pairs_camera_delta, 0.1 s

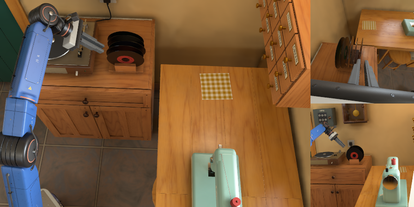R -237 -239 1364, 65 30 69, -5 93 -36, 13. Camera 2131, 1 -44 -90

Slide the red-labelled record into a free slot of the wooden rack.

position x=-17 y=+27 z=-24 rotation rx=+0.3 ry=-0.2 rz=+0.1 grip=+39
